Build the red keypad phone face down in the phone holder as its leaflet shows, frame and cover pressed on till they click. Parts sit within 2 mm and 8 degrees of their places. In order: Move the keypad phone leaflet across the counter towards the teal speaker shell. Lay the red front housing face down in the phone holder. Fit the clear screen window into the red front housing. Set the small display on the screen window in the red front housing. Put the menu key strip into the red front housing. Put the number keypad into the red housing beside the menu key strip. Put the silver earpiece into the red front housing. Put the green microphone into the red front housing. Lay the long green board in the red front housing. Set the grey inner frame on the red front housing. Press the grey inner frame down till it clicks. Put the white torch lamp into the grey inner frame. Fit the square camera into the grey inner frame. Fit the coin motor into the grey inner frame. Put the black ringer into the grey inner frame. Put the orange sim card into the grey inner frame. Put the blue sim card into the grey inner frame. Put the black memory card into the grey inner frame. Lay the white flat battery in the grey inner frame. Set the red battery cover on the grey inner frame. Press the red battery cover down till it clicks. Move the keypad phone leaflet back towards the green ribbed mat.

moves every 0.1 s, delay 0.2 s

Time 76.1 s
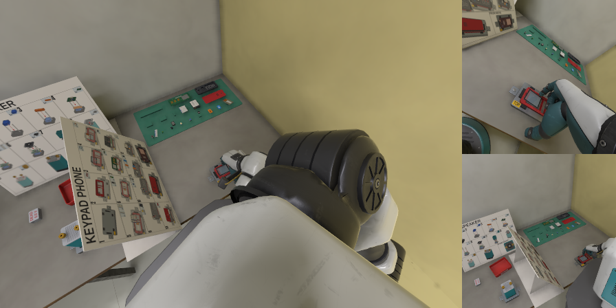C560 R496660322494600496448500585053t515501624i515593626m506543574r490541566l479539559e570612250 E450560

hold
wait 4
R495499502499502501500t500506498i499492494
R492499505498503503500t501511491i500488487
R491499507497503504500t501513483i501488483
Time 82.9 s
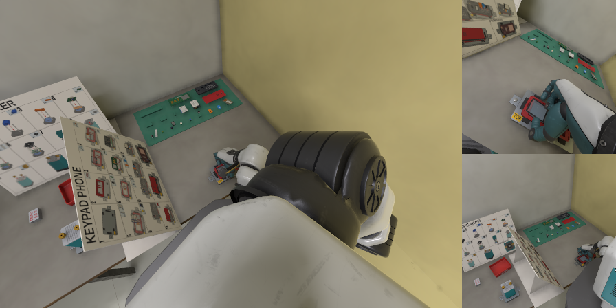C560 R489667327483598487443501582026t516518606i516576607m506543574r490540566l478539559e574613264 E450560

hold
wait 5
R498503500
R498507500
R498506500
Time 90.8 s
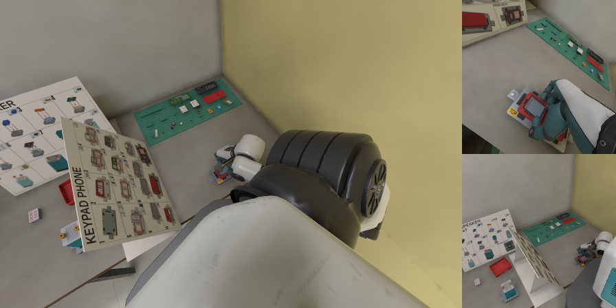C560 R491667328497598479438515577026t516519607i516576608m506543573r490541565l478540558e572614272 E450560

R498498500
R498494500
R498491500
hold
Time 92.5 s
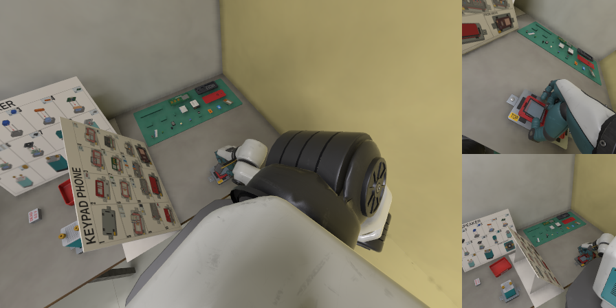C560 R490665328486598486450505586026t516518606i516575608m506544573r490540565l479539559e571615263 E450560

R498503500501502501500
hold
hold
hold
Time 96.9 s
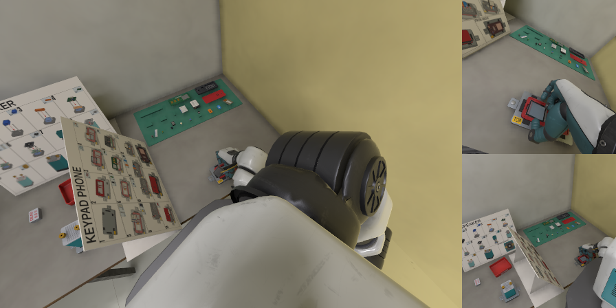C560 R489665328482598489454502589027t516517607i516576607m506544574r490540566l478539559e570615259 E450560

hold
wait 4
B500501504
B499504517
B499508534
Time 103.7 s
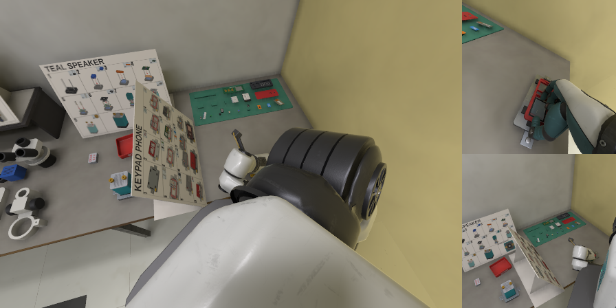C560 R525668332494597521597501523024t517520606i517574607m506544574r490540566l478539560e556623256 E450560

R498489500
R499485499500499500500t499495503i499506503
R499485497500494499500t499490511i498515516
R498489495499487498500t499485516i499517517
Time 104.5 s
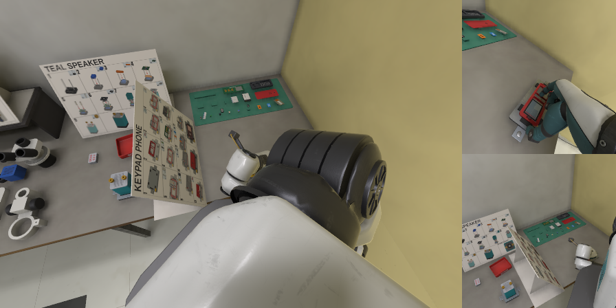C560 R524662329491598517587499549052t516501624i515593625m506544574r490540566l478539560e559620249 E450560

R495499490498469497500t498499500
R495498490498469497500
R495499489497469496500t499500500
R495499489497469497500
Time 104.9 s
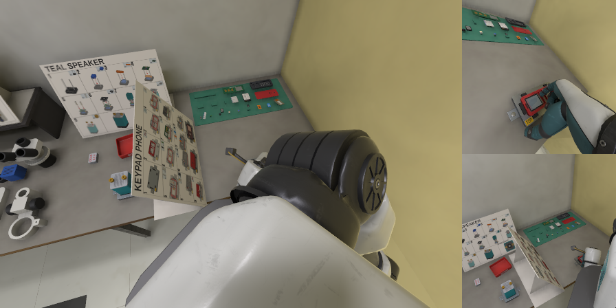C560 R522662325490599509558498582053t515500625i515593626m506544574r490540566l478539560e567611241 E450560

R495499489498470497500
R495498490498472497500
R496499493499482498500
hold
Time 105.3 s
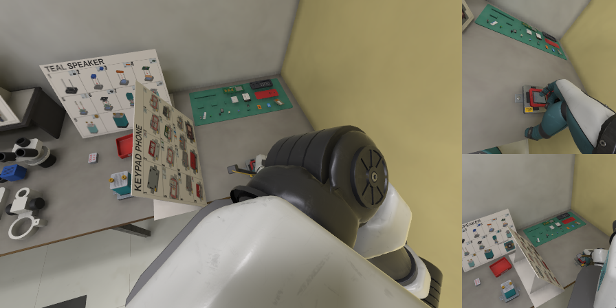C560 R521662320493600502518499598053t515501625i515593626m506544574r490540566l478539560e577602240 E450560

hold
hold
hold
hold
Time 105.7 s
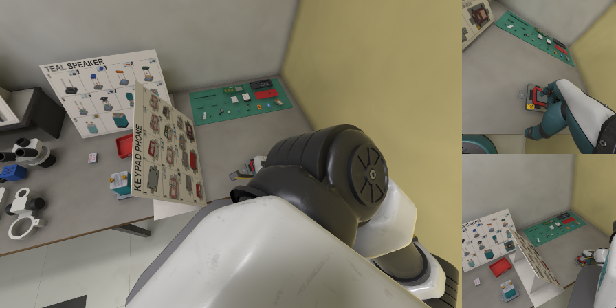C560 R521662320493600501512500599053t515501625i515593626m506544574r490540566l478539560e579600241 E450560

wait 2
R499502500499500500500
R500504501
R500504501
R499503500
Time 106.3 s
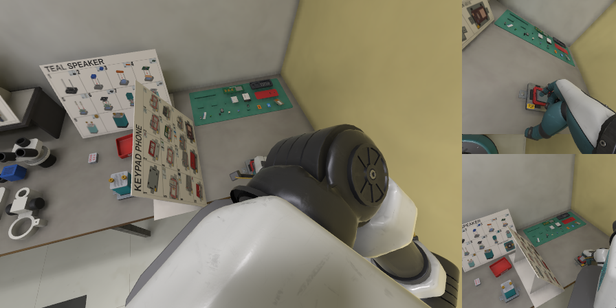C560 R521663320493600500512500599053t515501625i515593626m506544574r490540566l478539560e580600242 E450560

R498502499
R498500499
R499499500
R500499500i501499500
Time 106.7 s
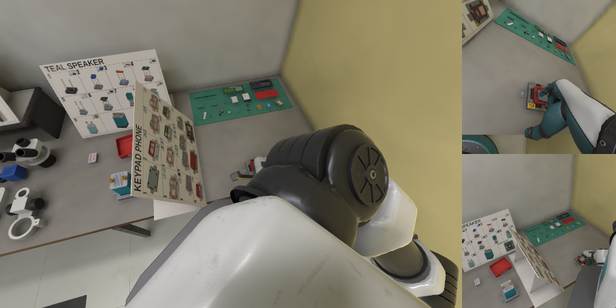C560 R521664320493600501512500599053t515501625i514594626m506544574r490540566l478539560e579600242 E450560

R501500501500499500500
R501500501
R501500500
R501500500
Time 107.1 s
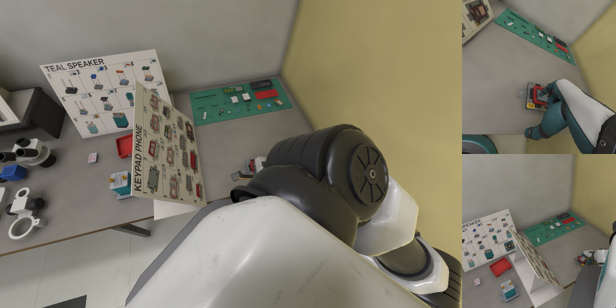C560 R522664320493600501511500599053t515501625i515593626m506544574r490540566l478539560e581599243 E450560

R501500500
R501500500
R501500500i499500500
R501500500
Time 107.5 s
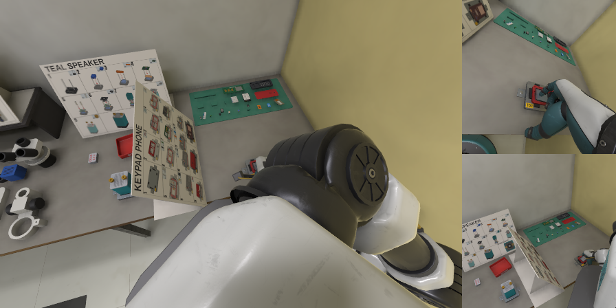C560 R523664320493600501511500599053t515501625i516593625m506544574r490540566l478539560e583598245 E450560

hold
R499498500
R499492502
R499484505
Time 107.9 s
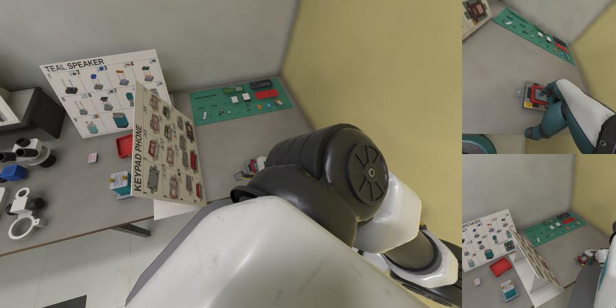C560 R523664320493600501511500599053t515501625i515594625m506544574r490540566l478539560e584597246 E450560

R499481508
R500484510
R499490507
hold
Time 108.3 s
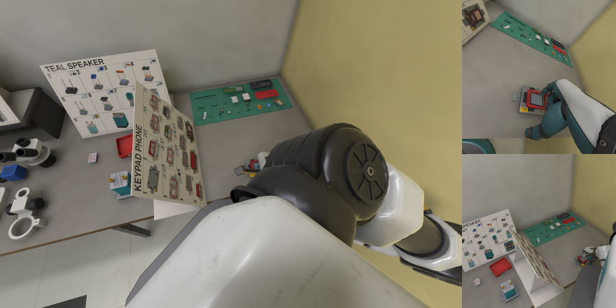C560 R524658323493600500511500599053t515501625i515593625m506544574r490540566l478539560e591592256 E450560

hold
R498499499
hold
hold
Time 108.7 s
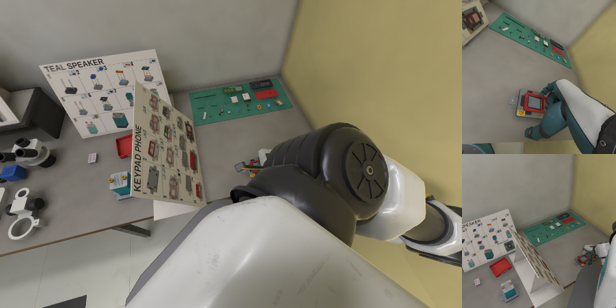C560 R524657324493600501511500599053t515501625i515593625m506544574r490540566l478539560e592591259 E450560

hold
hold
hold
hold
hold
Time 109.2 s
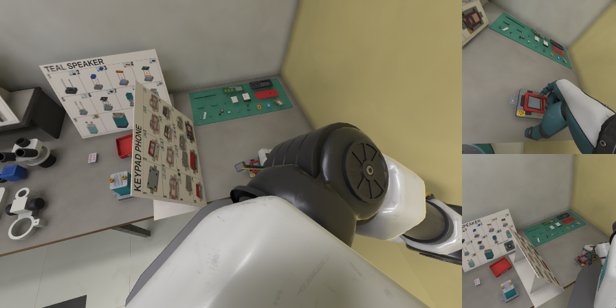C560 R524657324493600501511500599053t515501625i515593625m506544574r490540566l478539560e592590259 E450560

hold
hold
hold
R497499499
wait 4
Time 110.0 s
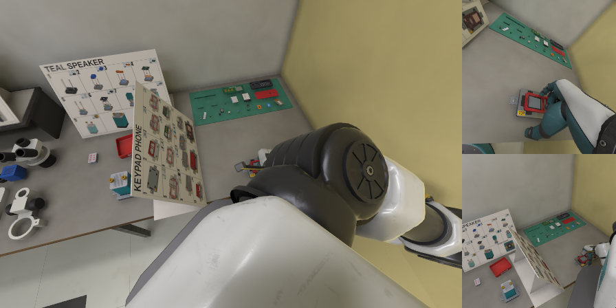C560 R524657324493600501511500599053t515501625i515593625m506544574r490540566l478539560e591591258 E450560

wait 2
R494504493
R491509487
R490512487
R493513492
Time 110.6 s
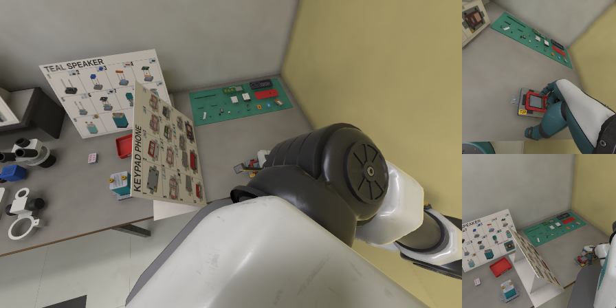C560 R522660321493600500511500599053t515501625i515593625m506544574r490540566l478539560e585596248 E450560

R496511498
R499507500
R499502501500501500500
hold
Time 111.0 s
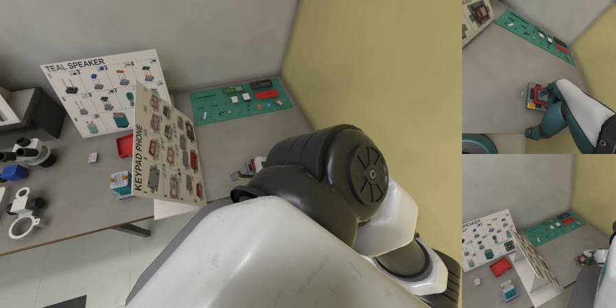C560 R521664320493600501511500599053t515501625i515593625m506544574r490540566l478539560e580600243 E450560

hold
hold
R499500500
R500500500i501500500
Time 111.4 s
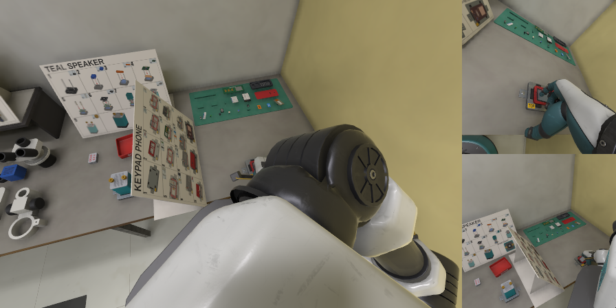C560 R521664320493600501512500599053t515501625i515594625m506544574r490540566l478539560e579600242 E450560

hold
R500500500
R501500500
Ri499500500
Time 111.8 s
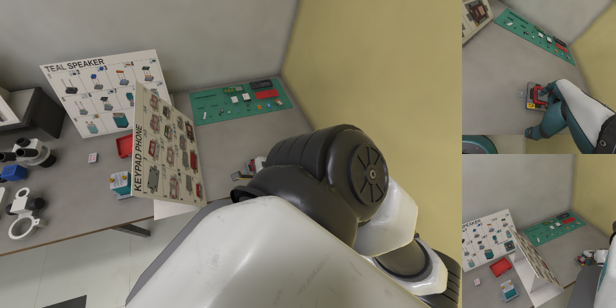C560 R521664320493600501512500599053t515501625i516593625m506544574r490540566l478539560e580600243 E450560

R501500500
hold
R501500500
hold
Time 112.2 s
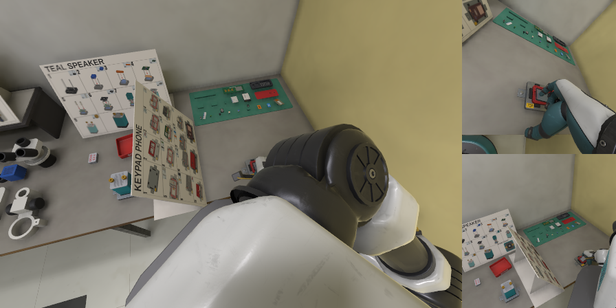C560 R522664320493600501512500599054t515501625i515594625m506544574r490540566l478539560e582599244 E450560

R501500500i500499500
hold
hold
R499500500
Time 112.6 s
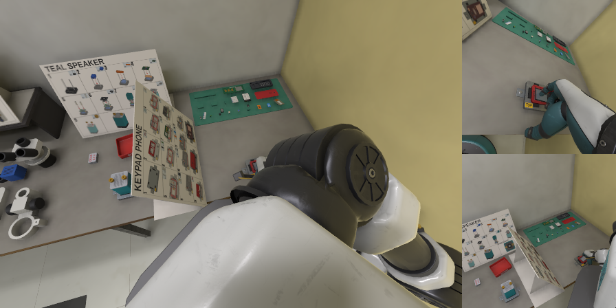C560 R523665320493600501512500599054t515501625i515594625m506544574r490540566l478539560e583598245 E450560

Ri499498500
hold
hold
R498497499
R496495499500499500500
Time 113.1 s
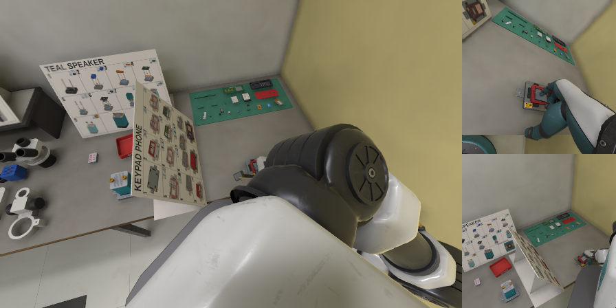C560 R523665320493600501512500599053t515501625i515593625m506544574r490540566l478539560e583597245 E450560

R491495498500498500500
R487496497500497500500i501501500
R486498496500497500500
R488499497500497500500
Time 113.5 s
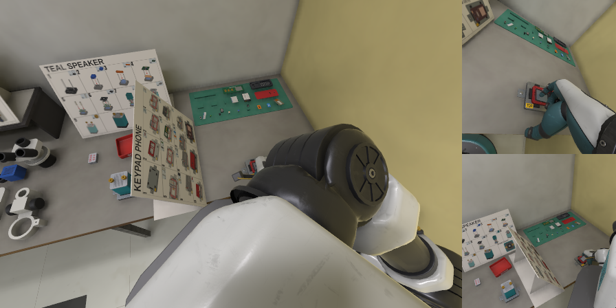C560 R521663320493600501510500600053t515501625i515592625m506544574r490540566l478539560e580600242 E450560

R493501498
R497502499
hold
hold
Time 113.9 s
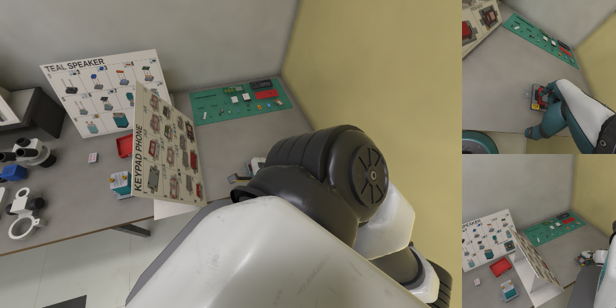C560 R518664319493600501507500600053t515501625i515593625m506544574r490540566l478539560e576602239 E450560

R499500500
hold
R500501501
hold
R501501500
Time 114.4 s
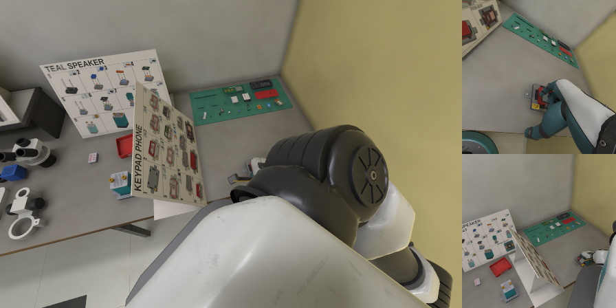C560 R518664319493600501507499600053t515501625i516593625m506544574r490540566l478539560e577602239 E450560

hold
R501500500
R501500500i499500501
R501500500
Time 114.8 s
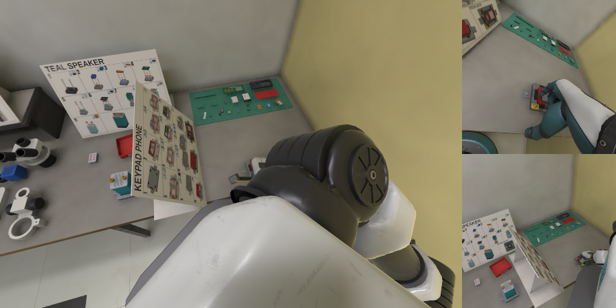C560 R519664319493600501507499600053t515501625i515593625m506544574r490540566l478539560e578601240 E450560

R501500500
R501500500
R501500500i500499500
hold
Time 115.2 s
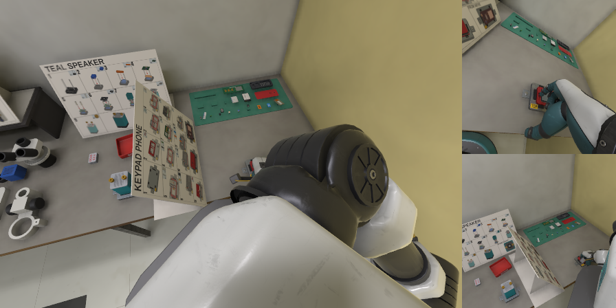C560 R520664320493600501507499600054t515501625i515594626m506544574r490540566l478539560e579600241 E450560

R499499500i500499499
R499493501
R499486504
R499483508
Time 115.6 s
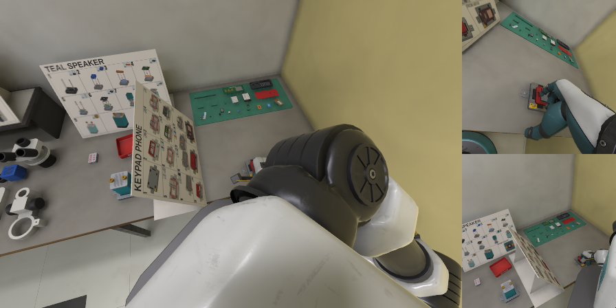C560 R520664320493600501507500600053t515501625i515593625m506544574r490540566l478539560e581599242 E450560

R500484510
R500490507
hold
hold
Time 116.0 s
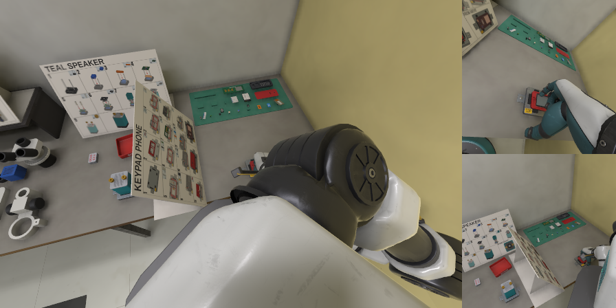C560 R521658323493600501507500600053t515501625i515593625m506544574r490540566l478539560e587595252 E450560

hold
hold
hold
R498499501
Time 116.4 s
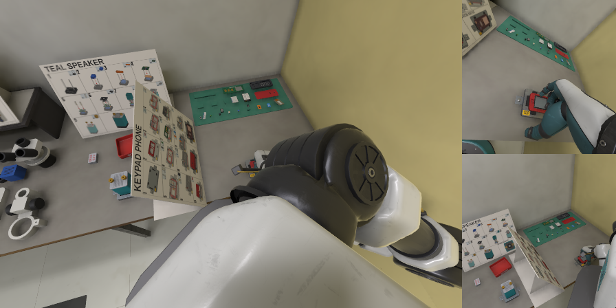C560 R521658323493600501507500600053t515501625i515593625m506544574r490540566l478539560e587596252 E450560

hold
hold
hold
hold
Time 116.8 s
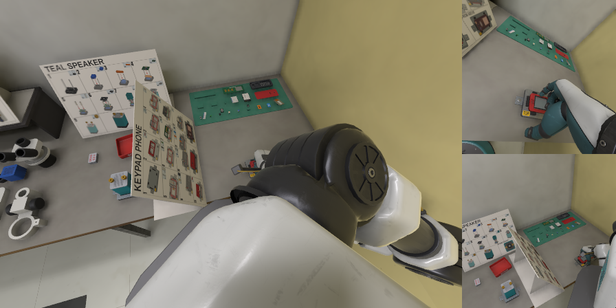C560 R521658323493600501507500600053t515501625i515593625m506544574r490540566l478539560e587596253 E450560

R498499499
hold
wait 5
B500499495
B499496481
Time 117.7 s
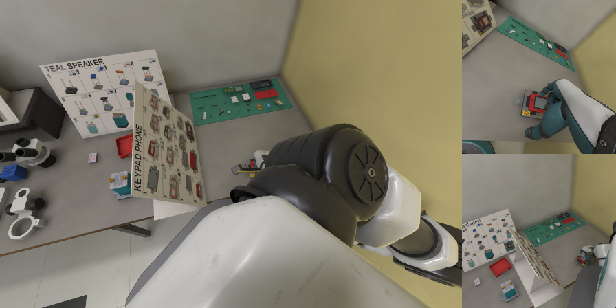C560 R521658323493600501507500600053t515501625i515593625m506544574r490540566l478539560e587596252 E450560

B498492464
B497490453
B497490456
B498493469
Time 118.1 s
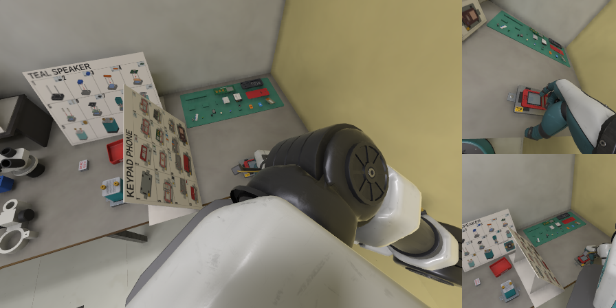C560 R521658323493600501507500600053t515501625i515593625m506544574r490540566l478539560e588595253 E450560

hold
hold
hold
hold
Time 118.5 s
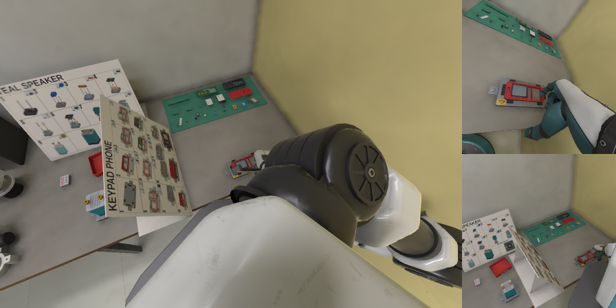C560 R520658323493600501507500600053t515501625i515593625m506544574r490540566l478539560e586596252 E450560

hold
hold
hold
hold
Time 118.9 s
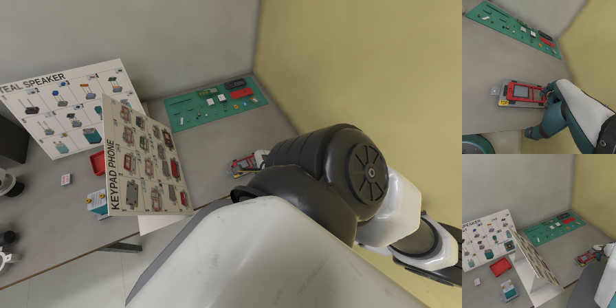C560 R521658323493600501507500600053t515501625i515593625m506544574r490540566l478539560e587595252 E450560

hold
R491502504500492500500t500502500i500496499
R485505508500485501500t500503499i500493495
R482507511499481502500t500503499i500495495
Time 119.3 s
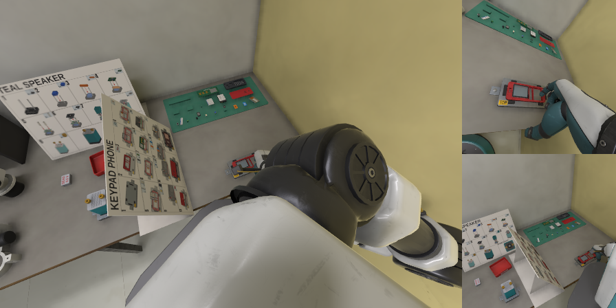C560 R520658324493600500503500600052t515501625i515592625m506544574r490540566l478539560e588595254 E450560

R481506511499481502500t500504495i500498496
R481506510500481501500t500504498i500499500
R482505509500483501500t500504501i500497501m500500498r500500498l501500498
R488503505500489501500t500501497i500500499m500499500r499500500l501500500
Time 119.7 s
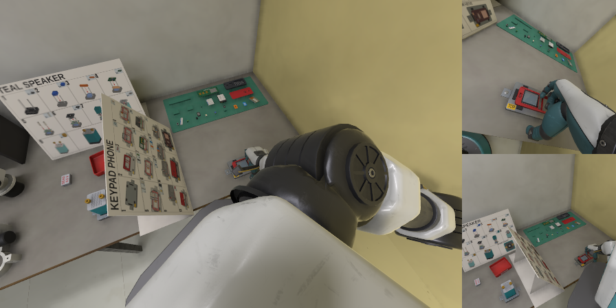C560 R512662329491600497473500596043t515507622i515586620m506544574r490540566l478539560e591593268 E450560

Rt501500497i500501499m500500501
Rt498498497m500500501r500500501l500500501
Rt499499498
hold
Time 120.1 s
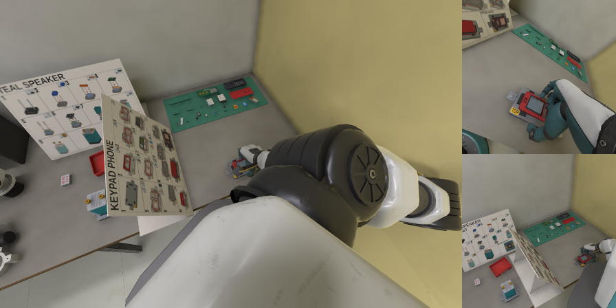C560 R510662330490599496467500594043t515507619i515586620m506543574r490540566l479539560e592592273 E450560

hold
hold
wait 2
R497502500
R496505500
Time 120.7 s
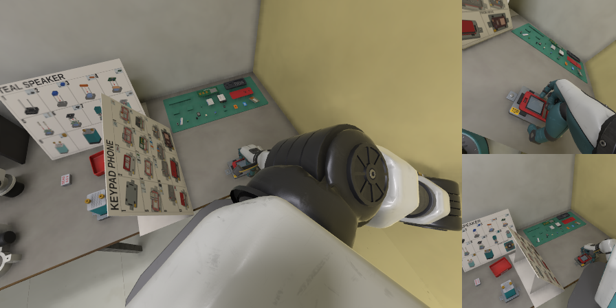C560 R510663330490599496467500594043t515507618i515586620m506543574r490540566l479539560e592592273 E450560

R496506500
R497504499
hold
hold
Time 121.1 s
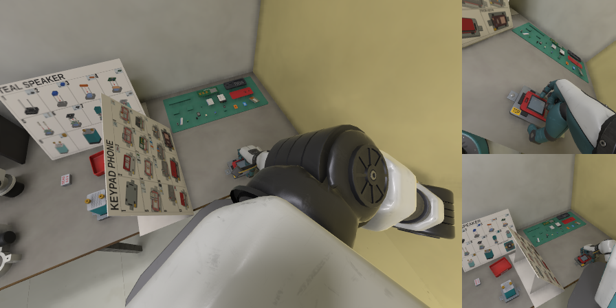C560 R510665330490599496467500594043t515507618i515586620m506543574r490540566l479539560e589596269 E450560

hold
R498501500
hold
hold
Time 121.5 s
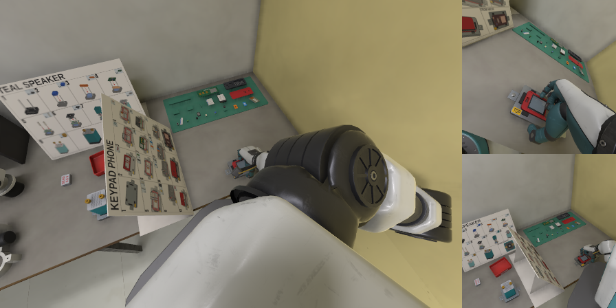C560 R510665330490599497467500594043t515507618i515586619m506543574r490540566l479539560e589596269 E450560

R499501499
hold
Ri500501500
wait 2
Ri501501500
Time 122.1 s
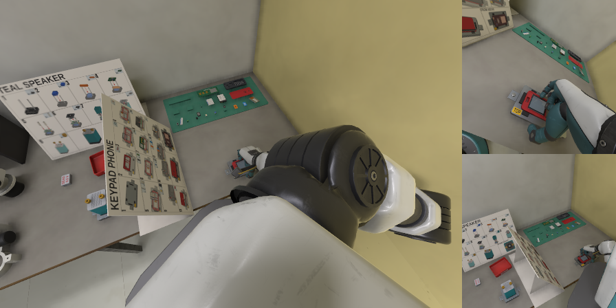C560 R510665330490599497467500594043t515507618i515586619m506543574r490540566l479539560e589596268 E450560

R499501499
R499501498
hold
R499500498i500500501
R500500498
R500501497i500499501
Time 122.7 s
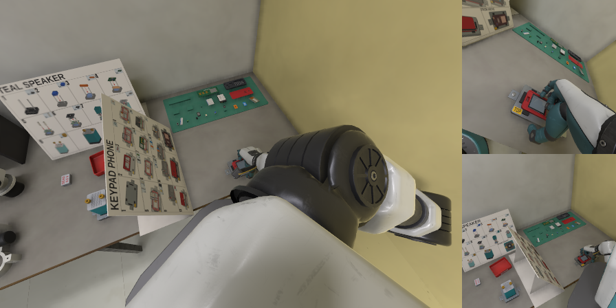C560 R510665329490599497467500594044t515507618i515587619m506543574r490540566l479539560e589596268 E450560

hold
Ri500497500
hold
Ri500496500
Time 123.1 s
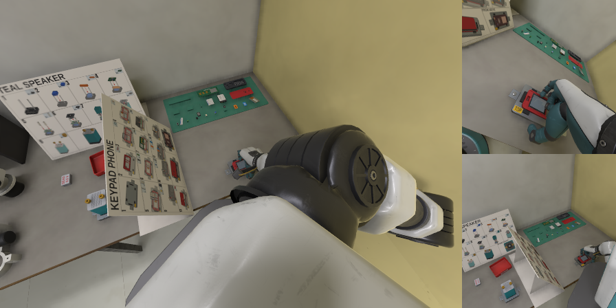C560 R510665329490599497467499594044t515507618i515589619m506543574r490540566l479539560e589596267 E450560

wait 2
R500501498i500496501
hold
R500501497
R500501497
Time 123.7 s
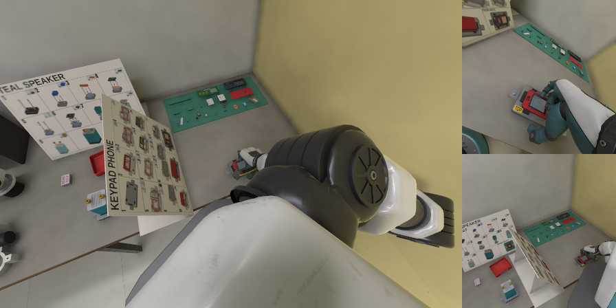C560 R510665328490599497467499594043t515507618i515586620m506543574r490540566l479539560e589596267 E450560

R499500497i500500499
R499500498i500501499
Ri500502499
Ri500502500
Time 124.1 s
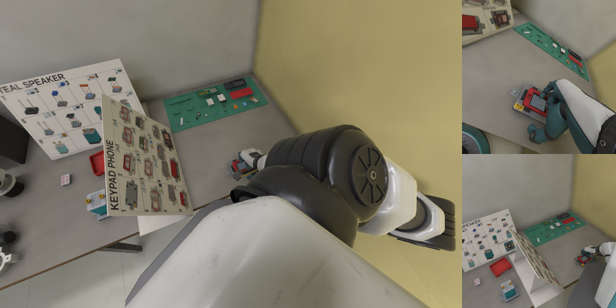C560 R511666328490599497467500594042t515507618i515585619m506543574r490540566l479539560e589596265 E450560

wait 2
R498494499t501508493i501489489
R498488499t501510493i500493496
R498486500t500503499i500499500m500500498r500500498l500500498
R498488500t500501494i500499495m500501500r499500500l500501500
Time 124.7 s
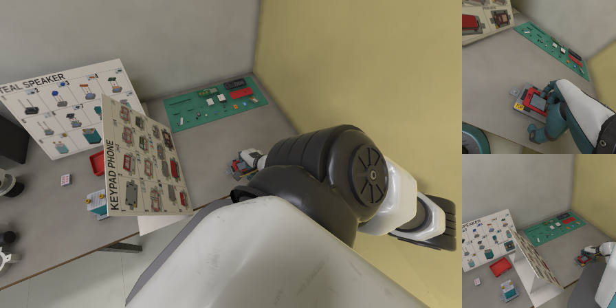C560 R511664327490599496467500594034t515512614i515579613m506543574r490540566l479539560e590594267 E450560

Ri501499492m500500501r500500501l500500501
R498497499t501502494i501499493m500500501r500500501l500500501
Rt501503498i501498499
Ri500498500m500500499r500500499l501500499
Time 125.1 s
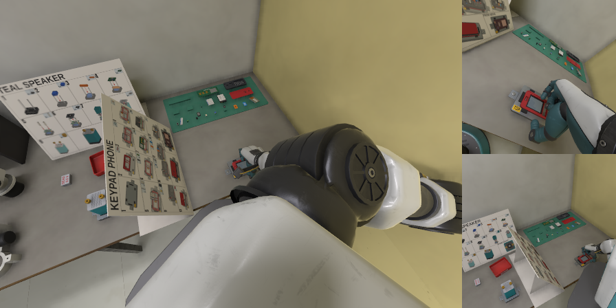C560 R511661327490599496467500594031t515515608i516578608m506544574r490540566l478539560e593591271 E450560

Rt500503500i500497500m500500497r500500497l501500498
Ri500499500m500499500r500500499l501500500 B500501503
Rt500502500i500498500m500500499r500500499l500500499 B501503516
Rt500500499i500500501m500500502r500500502l500500501 B501506533
